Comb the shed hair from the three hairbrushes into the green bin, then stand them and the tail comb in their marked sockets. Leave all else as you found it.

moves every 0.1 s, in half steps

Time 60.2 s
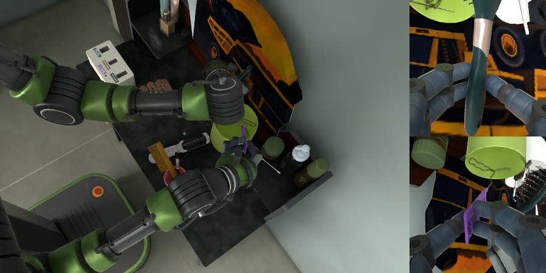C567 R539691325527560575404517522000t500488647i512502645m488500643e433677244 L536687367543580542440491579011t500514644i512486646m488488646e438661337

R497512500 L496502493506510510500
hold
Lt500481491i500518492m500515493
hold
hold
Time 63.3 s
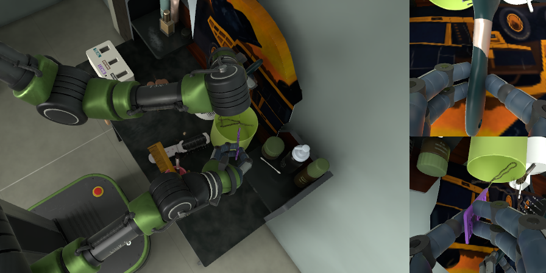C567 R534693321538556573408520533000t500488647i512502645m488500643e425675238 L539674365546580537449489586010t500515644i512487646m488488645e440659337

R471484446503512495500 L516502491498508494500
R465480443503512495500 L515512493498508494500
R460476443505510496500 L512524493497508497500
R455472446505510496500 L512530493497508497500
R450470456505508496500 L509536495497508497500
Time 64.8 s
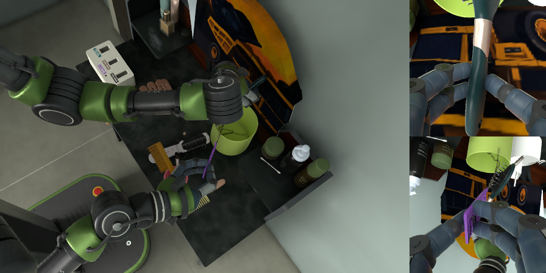C567 R514682307550551570414522545000t500488647i512502645m488500643e410662215 L544686362554579529458495591011t500515644i512487646m488488645e437662337

R491496508
R494498505
hold
hold
hold
R500498503
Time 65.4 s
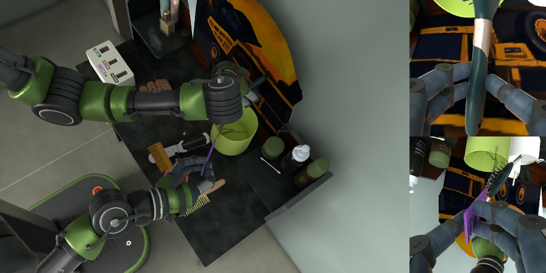C567 R513681308550551570413522545000t500488647i512502645m488500643e411663214 L544686362554579529458495591011t500515644i512487646m488488645e437662337

R501498504
R504498507
R505500509
R506502513
R504504515
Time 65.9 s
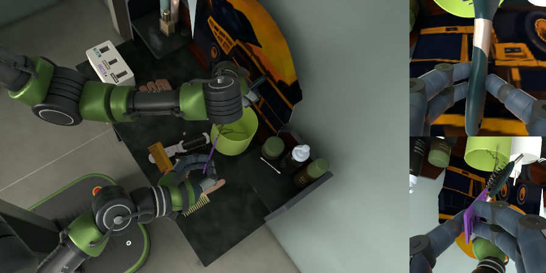C567 R515682310550551570413522545000t500488647i512502645m488500643e413664215 L544686362554579529458495591011t500515644i512487646m488488645e437662337

R507506520
R506510526
R507512530
R509516532
R509516532
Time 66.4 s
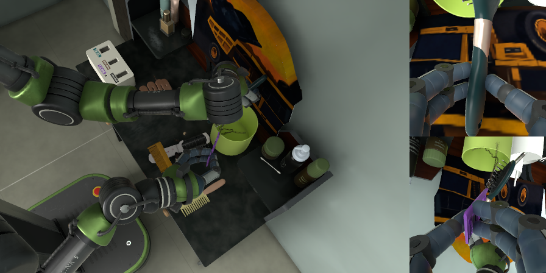C567 R517684315550551570414522545000t500488647i512502645m488500643e418667217 L544686362554579529458495591011t500515644i512487646m488488645e437662337

R509516532
R509516532
R509516532
R506514529
R505510522
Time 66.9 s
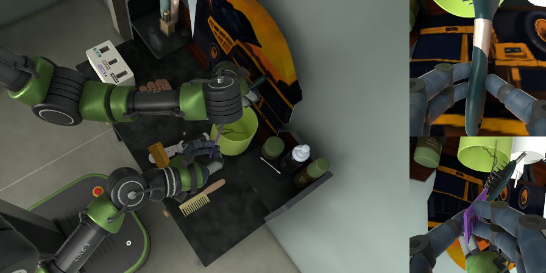C567 R519687321550551570414522545000t500488647i512502645m488500643e424670221 L544686362554579529458495591011t500515644i512487646m488488645e437662337

R508508509
R512508498
R519510489
R528512484
R533512483
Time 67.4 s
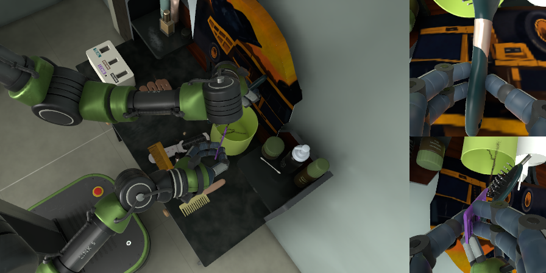C567 R522690320549551570413522545000t500488647i512502645m488500643e423671224 L544686362554579529458495591011t500515644i512487646m488488645e437662337

R537512482
R537514485
R535514486
R527512488
R519508492
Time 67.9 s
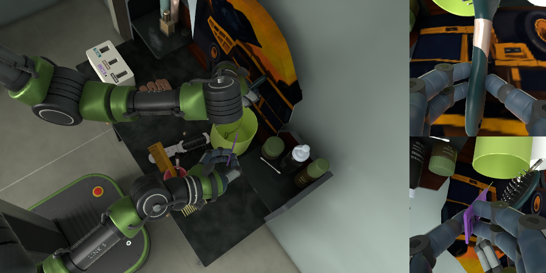C567 R530693317549551570413522545000t500488647i512502645m488500643e421672230 L544686362554579529458495591011t500515644i512487646m488488645e437662337

hold
R503500497
hold
hold
hold
L489492512493494495500
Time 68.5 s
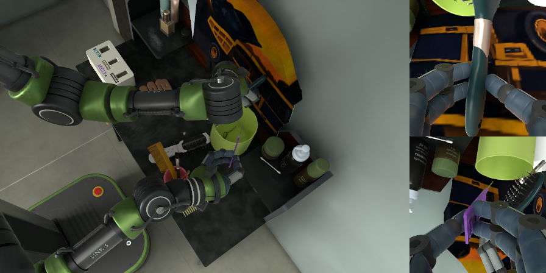C567 R531693317550551570413522545000t500488647i512502645m488500643e421672231 L544686362554579529458495591011t500515644i512487646m488488645e437662337

L478484524483490489500
L458474540468482477500
L439466551453474469500
L421466556444470464500
L412472551438468461500
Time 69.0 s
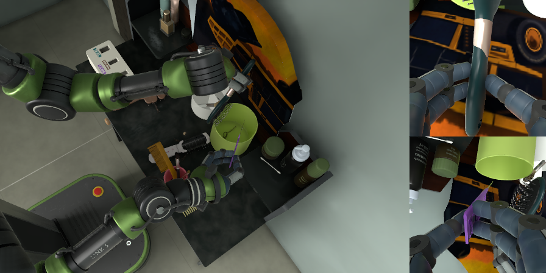C567 R531693317550551570413522545000t500488647i512502645m488500643e421672231 L536682369563575520448522583011t500515644i512487646m488488645e429667343

L407482542435466463500
L404492531434464464500
L403502521432464468500
L402512511432462471500
L404522504431460477500
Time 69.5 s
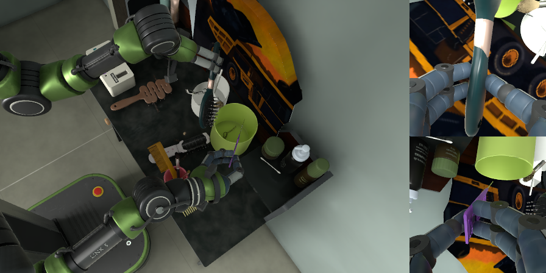C567 R531693317550551570413522545000t500488647i512502645m488500643e421672231 L518681375578563505443567548010t500515644i512487646m488488645e410675348

L409530498431458480500
L413538492430458485500
L419544487430456491500
L425550485429456497500
L428554482429456499500
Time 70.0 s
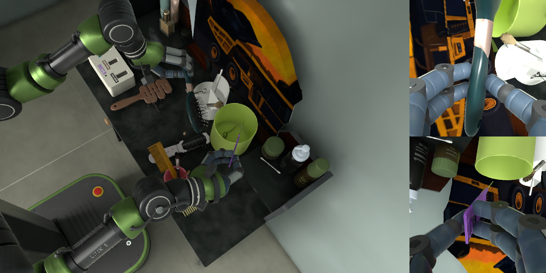C567 R531693317550551570413522545000t500488647i512502645m488500643e421673231 L501688373583556502444583494010t500515644i512487645m488488645e391678346

L432560481430454504500
L435562479431454508500
L438566476431454511500m500513495
L443566475432454513500
L445568475432454515500
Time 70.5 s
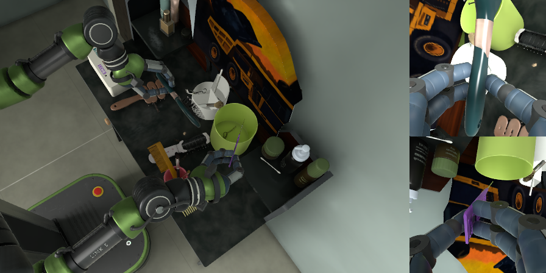C567 R531693317550551570413522545000t500488647i512502645m488500643e421673231 L489701369580560500452564440010t500515644i512487645m488488645e379679340

L448568476433454517500
L451568473433454520500
L453570472434454521500
L457568474434454524500
L458568472434454524500
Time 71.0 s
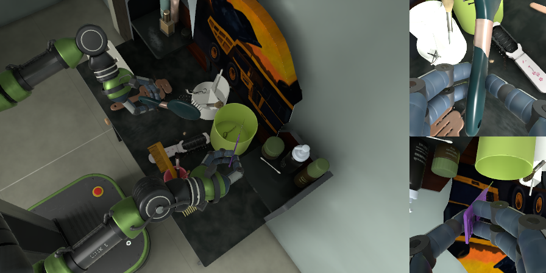C567 R531693317550551570413522545000t500488647i512502645m488500643e421673231 L479716364572569495472522407011t500515644i512487645m488488645e372678335

L463566474434456524500
L464566476435456526500
L468564477435456526500
L472564479435456526500
L477564482435456526500
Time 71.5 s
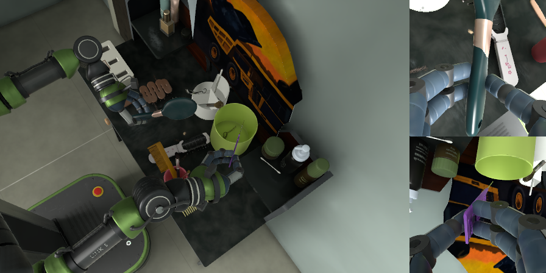C567 R531693317550551570413522545000t500488647i512502645m488500643e421673231 L472729359562576482503475403010t500515644i512487645m488488645e371677332

L484562487435456526500
L489556493438458526500
L494550500443460522500
L497538503456468516500
L500528503469478513500
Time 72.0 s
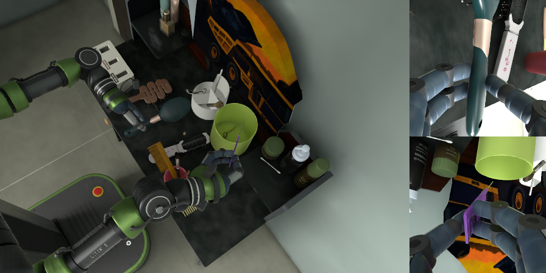C567 R531693317550551570413522545000t500488647i512502645m488500643e421673231 L470740357557575467534442426010t500515644i512487646m488488645e374678333

L500514503482488507500
L501506502493494504500
hold
L499500498
hold
hold
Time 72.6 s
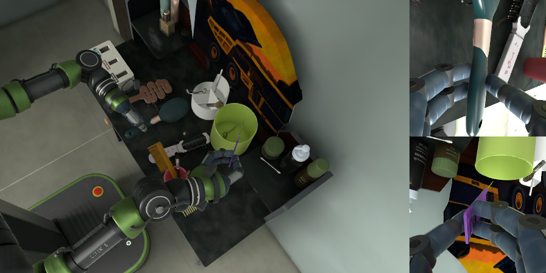C567 R531693317550551570413522545000t500488647i512502645m488500643e421673231 L470742358556575464540438433010t500515644i512487645m488488645e375678334

hold
hold
hold
L502500499
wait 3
L497502500
L497506500
L497512500
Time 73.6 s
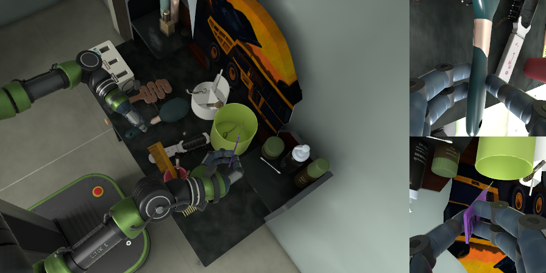C567 R531693317550551570413522545000t500488647i512502645m488500643e421673231 L471743357556575464540438433010t500515644i512487645m488488645e375678334

L499516498499502498500t500479490m500512496
L500520500
L500520500
L498516501
L497512500
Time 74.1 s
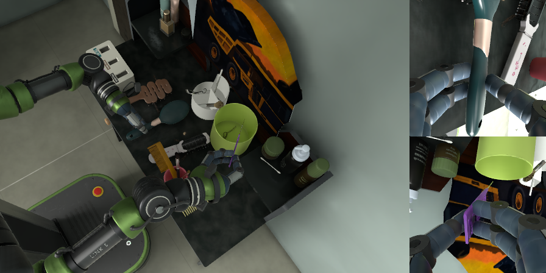C567 R531693317550551570413522545000t500488647i512502645m488500643e421673231 L471747357556574463539437433010t500515644i512487646m488488646e377678336

L497506500500500500500
L499502498
hold
hold
L498498501t500489496i500509497m500506498
Lt500501500i500501500m500501500
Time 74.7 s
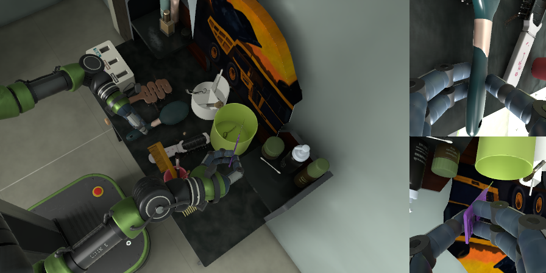C567 R531693317550551570413522545000t500488647i512502645m488500643e421673231 L471748358556574463540437433011t500515644i512487646m488488646e377678336

L495494504t500501500i500499500m500499500
Ri500482490m500485492 L494494505t500502500i500498500m500497500
L494492505t500503500i500496500m500496500
L494494505t500508500i500492500m500490500
L495494504t500510500i500489500m500489500
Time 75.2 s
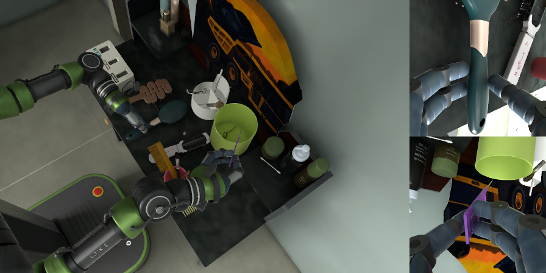C567 R531693317550551570413522545000t500488647i512502644m488501643e421673231 L470747359556574463539437433021t500520645i512481646m488483646e377678336

L495494504t500507500
L492490506i500495500
L488484507501500502500i500499500
L482470513505500506500
L480460514513502513500
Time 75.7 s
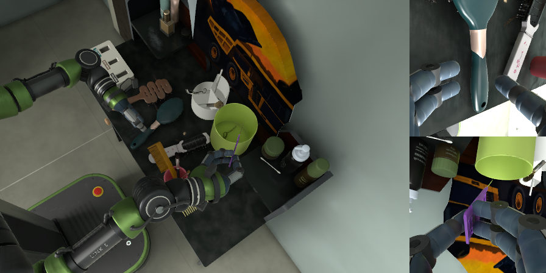C567 R531693317550551570413522545000t500488647i512502644m488501643e421673231 L468744360555575464540438432037t500527645i512473646m488474646e376678335

L486460512524502522500
L495466507533502533500
L506472500541500539500
L513476497543500542500
L522478495545500541500
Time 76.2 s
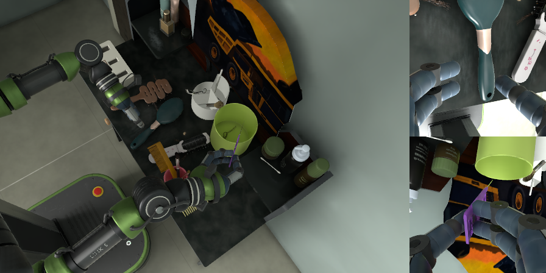C567 R531693317550551570414522545000t500488647i512502644m488501643e421673231 L467739362539589479549460422037t500527645i512473646m488474646e372678333

L530478493543500539500
L542480488540500535500
L548480486532500528500
L545484488523500518500
L534488490
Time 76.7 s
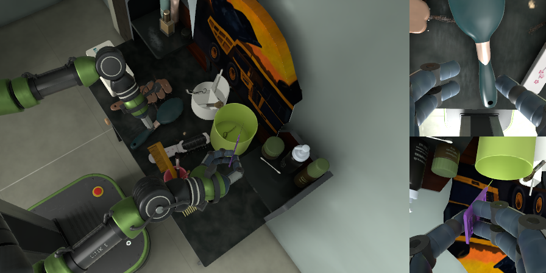C567 R531693317550551570414522545000t500488647i512502644m488501643e421673231 L474735361514599506554497416037t500527645i512473646m488474646e377679340

L518494493
L507496496501500502500
hold
hold
hold
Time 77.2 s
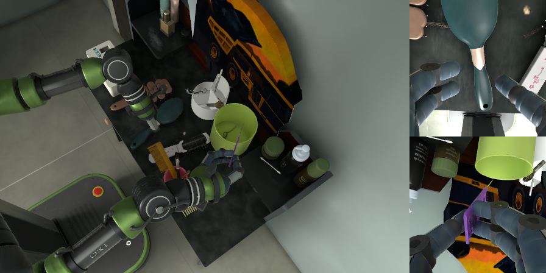C567 R531693317550551570414522545000t500488647i512502644m488501643e421673231 L477734360512599508555500416037t500527645i512473646m488474646e379679341

L499506496500494500500t500497500i500504500m500503500
L498514494500486500500t500498500i500502500m500502500
L499524493502474499500t500490497i500507498m500507498
L499530493502466499500t500499500i500501500m500501500
L502540496502466499500t500492498i500507499m500507499
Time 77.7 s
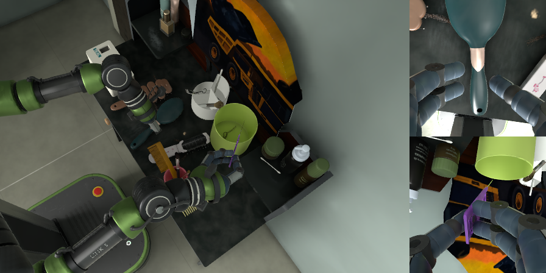C567 R531693317550551570413522545000t500488647i512502644m488501643e421673231 L477738359511599509564500423026t500521644i512478645m488479645e377679340

L503548500502472499500t500502502i500500501m500499501
L504552502t500497500i500503500m500503500
L503550503t500504502i500498501m500498501
L503540503m500498501
L501528502
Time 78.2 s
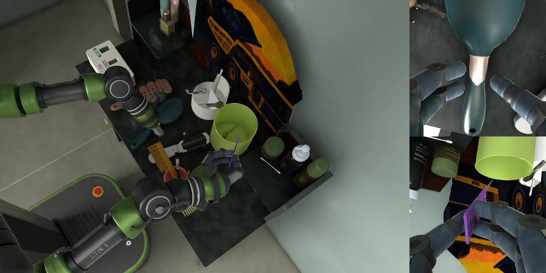C567 R531693317550551570413522545000t500488647i512502644m488501643e421673231 L478748359510599511573501431027t500522645i512479646m488479646e378679341

L501514502499500498500
Li500499500
hold
Ri500483491m500484491 L497500500
hold
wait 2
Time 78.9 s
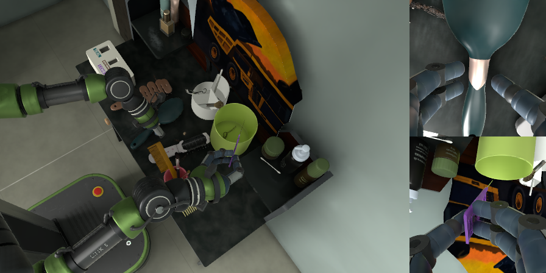C567 R531693317550551570413522545000t500488647i512502645m488500643e421673231 L478749360510599511573500431028t500523646i512478646m488478647e378679341

Lt500495500i500504500m500504500
Li500505500m500505500
Lt500494500m500505500
Lt500494500i500505500m500505500
Lt500497500i500505500m500502500
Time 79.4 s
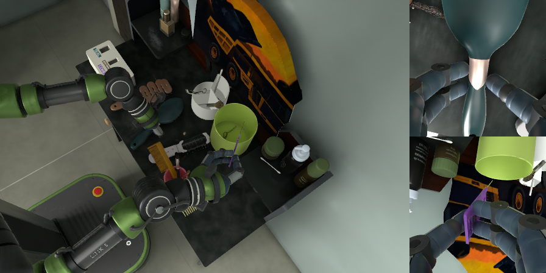C567 R531693317550551570413522545000t500488647i512502645m488500643e421673231 L478749360510599511573500431018t500517646i512483647m488482647e378679341

Lt500500499i500502500m500501499
Lt500490496i500506498m500508497
Lt500481492i500512495m500514495
Lt500475488i500517492m500519492
hold
